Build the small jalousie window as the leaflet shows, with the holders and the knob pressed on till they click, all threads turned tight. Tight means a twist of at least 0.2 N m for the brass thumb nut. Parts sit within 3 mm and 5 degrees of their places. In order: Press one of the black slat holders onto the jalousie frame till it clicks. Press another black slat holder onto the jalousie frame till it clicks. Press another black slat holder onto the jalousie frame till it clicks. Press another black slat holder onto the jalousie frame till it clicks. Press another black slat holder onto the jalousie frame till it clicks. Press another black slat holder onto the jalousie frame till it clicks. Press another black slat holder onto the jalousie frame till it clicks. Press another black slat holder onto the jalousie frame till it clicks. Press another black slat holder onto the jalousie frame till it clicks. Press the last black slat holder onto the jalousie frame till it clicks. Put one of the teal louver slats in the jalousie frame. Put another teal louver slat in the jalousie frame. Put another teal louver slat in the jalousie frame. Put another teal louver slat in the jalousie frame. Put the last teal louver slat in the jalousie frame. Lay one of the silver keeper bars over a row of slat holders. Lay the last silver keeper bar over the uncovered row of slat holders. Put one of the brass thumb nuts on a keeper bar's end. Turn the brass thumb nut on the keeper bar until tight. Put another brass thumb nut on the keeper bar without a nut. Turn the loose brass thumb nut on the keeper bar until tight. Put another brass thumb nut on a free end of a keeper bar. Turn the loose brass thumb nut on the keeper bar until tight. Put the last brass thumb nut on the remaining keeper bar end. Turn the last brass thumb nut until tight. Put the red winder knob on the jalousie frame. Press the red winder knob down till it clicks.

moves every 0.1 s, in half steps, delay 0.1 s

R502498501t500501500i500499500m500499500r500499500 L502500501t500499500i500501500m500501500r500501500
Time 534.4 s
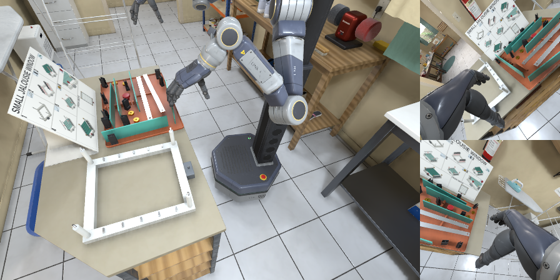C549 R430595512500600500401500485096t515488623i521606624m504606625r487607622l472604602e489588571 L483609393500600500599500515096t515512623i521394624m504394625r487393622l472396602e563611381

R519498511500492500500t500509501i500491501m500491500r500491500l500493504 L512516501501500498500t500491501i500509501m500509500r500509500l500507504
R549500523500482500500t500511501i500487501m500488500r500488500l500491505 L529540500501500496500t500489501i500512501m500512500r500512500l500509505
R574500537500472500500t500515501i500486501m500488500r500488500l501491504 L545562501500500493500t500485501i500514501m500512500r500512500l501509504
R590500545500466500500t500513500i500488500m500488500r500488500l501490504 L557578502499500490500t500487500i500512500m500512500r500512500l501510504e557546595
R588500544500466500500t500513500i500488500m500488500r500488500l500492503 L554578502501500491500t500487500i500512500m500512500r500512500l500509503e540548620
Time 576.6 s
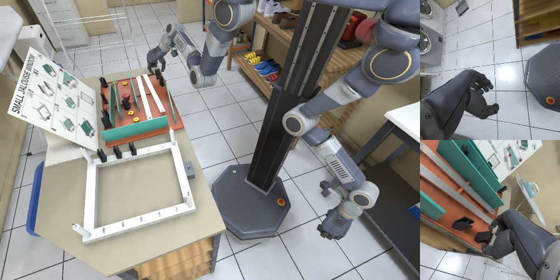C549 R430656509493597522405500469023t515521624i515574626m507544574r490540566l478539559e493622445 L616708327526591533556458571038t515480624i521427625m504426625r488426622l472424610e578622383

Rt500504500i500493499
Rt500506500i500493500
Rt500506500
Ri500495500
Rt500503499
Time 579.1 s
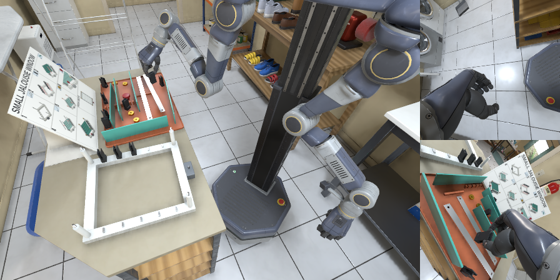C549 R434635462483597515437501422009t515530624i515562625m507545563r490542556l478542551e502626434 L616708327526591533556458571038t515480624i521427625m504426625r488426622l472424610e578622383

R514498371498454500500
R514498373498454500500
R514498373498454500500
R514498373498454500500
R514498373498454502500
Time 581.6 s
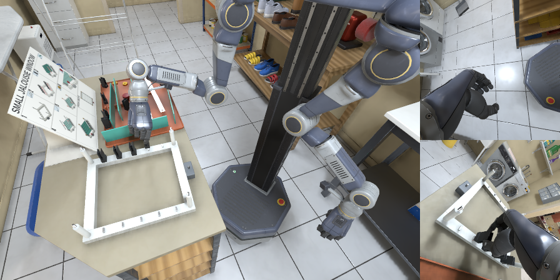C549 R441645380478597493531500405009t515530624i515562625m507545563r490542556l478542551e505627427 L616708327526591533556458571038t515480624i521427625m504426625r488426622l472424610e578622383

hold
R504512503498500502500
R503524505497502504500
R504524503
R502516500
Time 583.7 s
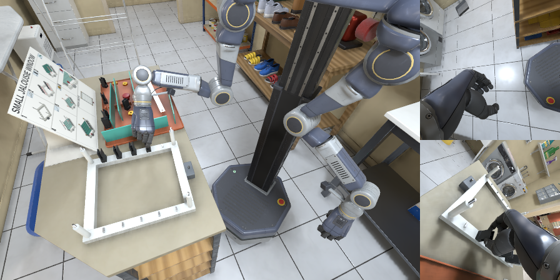C549 R441652382476597490530498405007t514534623i515567625m507545563r490542556l478542551e510628428 L616708327526591533556458571038t515480624i521427625m504426625r488426622l472424610e578622383

R502494500t500498500i500503500
R502492500t500498500i500503500
R502486498t500493500i500505500m500499503r500499502l500499501
R502462500t500492501m500499507r500497503l501498505
R501436504500502500500t501494501i501500500m500498507r500498506l500499504
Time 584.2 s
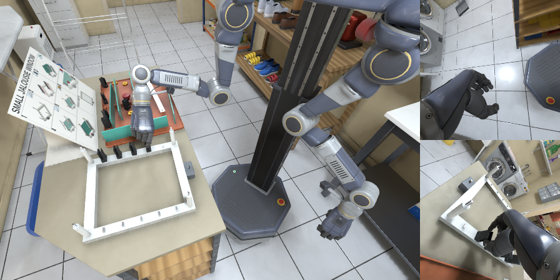C549 R441649382477597492530499404016t514528623i515572626m507544564r490542557l478541551e508628427 L616708327526591533556458571038t515480624i521427625m504426625r488426622l472424610e578622383

R501420520500516500500m499499507r500499504l501498504
R499420544500534500500m499500505r500500503l501499504
R500448579500558498500i500499500r500500502l501499504
R498480607500580498500r500500502l500501503
R497498621500590500500m500500501r500500502l500500502
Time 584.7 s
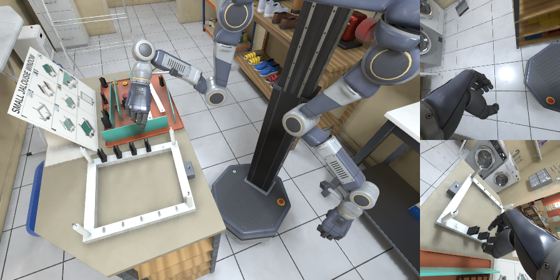C549 R440632395476597500496499400019t515523624i516572626m506543573r490540563l479539558e511628428 L616708327526591533556458571038t515480624i521427625m504426625r488426622l472424610e578622383

R495502623500592500500r500500502
R495504621500592498500r500500502
R493504620500592498500r500500502
R491504622502592500500
R491504624502592500500
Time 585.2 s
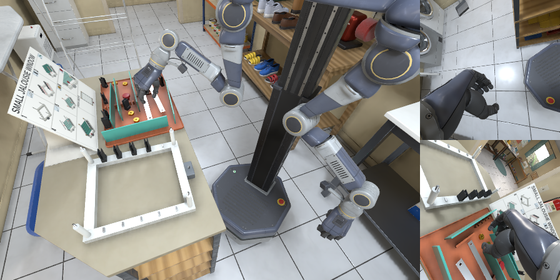C549 R439633425484597516427499432019t515523624i515572626m506543574r490540565l479539559e524628426 L616708327526591533556458571038t515480624i521427625m504426625r488426622l472424610e578622383

R493504624502592500500
R493504624502592500500
R491504624502592500500
R491504626500592500500
R491504626500592500500
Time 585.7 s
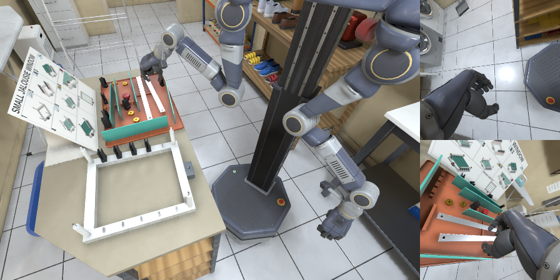C549 R438634462504597522402500521019t515523624i515572626m506543574r490540566l479539559e517628426 L616708327526591533556458571038t515480624i521427625m504426625r488426622l472424609e578622383

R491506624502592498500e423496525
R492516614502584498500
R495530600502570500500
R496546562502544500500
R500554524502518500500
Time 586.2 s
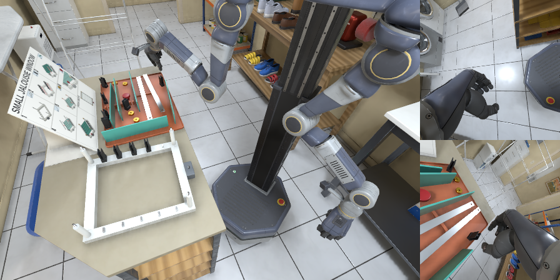C549 R437638490518598513440500580019t515523624i515572626m506543574r490540566l479539559e502627431 L616708327526591533556458571038t515480624i521427625m504426625r488426622l472424609e578622383

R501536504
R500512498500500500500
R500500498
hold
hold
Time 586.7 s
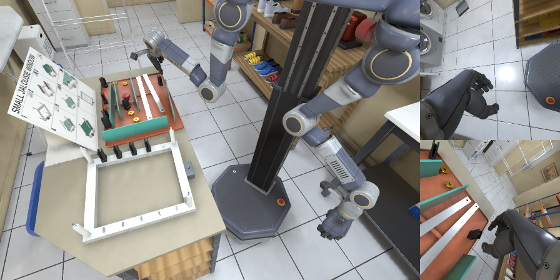C549 R436645493519597512447500585019t515523624i515572626m506543574r490540566l479539559e503627431 L616708327526591533556458571038t515480624i521427625m504426625r488426622l472424609e578622383

R498524498508494489500
R499546494516490478500
R501552494511492483500
R500542498
R502524500
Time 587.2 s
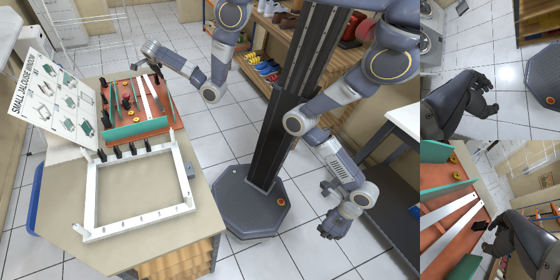C549 R436653492528594520443500582019t515523624i515572626m506543574r490540566l479539559e505627430 L616708327526591533556458571038t515480624i521427625m504426625r488426622l472424610e578622383

hold
hold
hold
R502470500
R502444500
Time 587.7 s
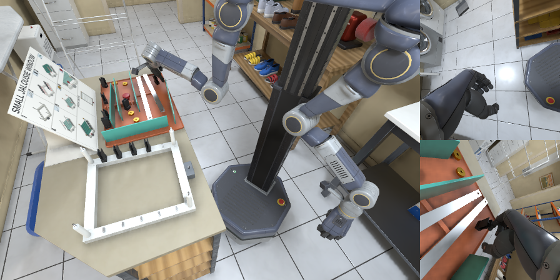C549 R436656492528594520442500582019t515523624i515571626m506543574r490540566l479539559e505627430 L616708327526591533556458571038t515480624i521427625m504426625r488426622l472424610e578622383

R502436500
R502444500
R502466500
hold
hold
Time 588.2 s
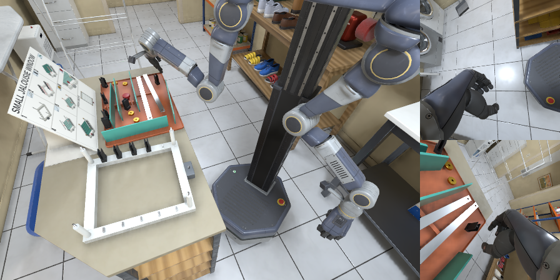C549 R436643492528594520442500582019t515523624i515571626m506543574r490540566l479539559e501627431 L616708327526591533556458571038t515480624i521427625m504426625r488426622l472424610e578622383

hold
hold
R482510511495498509500t500497500i499502500
R466522523489494517500
R472536522490494515500
R486548512495496509500
